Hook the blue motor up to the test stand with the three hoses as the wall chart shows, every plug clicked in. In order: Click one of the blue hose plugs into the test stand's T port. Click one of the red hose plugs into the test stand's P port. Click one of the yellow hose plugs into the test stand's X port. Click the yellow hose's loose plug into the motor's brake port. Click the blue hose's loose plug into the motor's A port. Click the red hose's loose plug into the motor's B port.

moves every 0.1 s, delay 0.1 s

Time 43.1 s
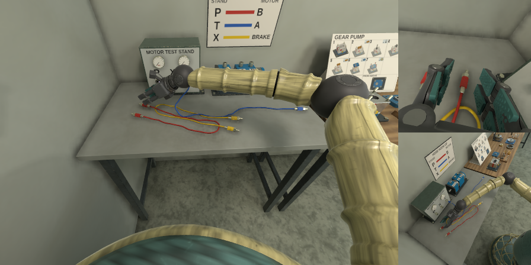C544 R442602414421554527532500595038e595558343

R492518507500504500494
R494517505
R498515504500502500500
R499511502
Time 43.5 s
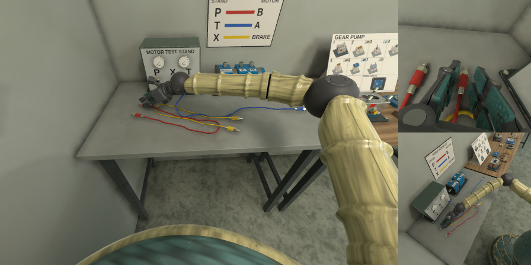C544 R439610417422555530536500593026e590558344

R499506500
hold
R500501500500500500497
R500500499500500500474
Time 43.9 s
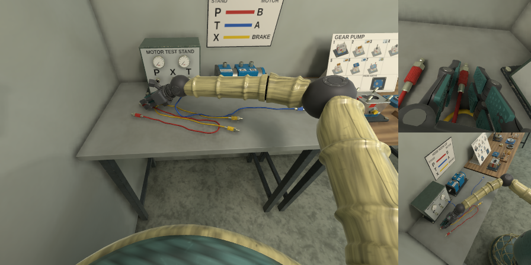C544 R439612417422554531537500593026e589559344

hold
hold
hold
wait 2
R500497500
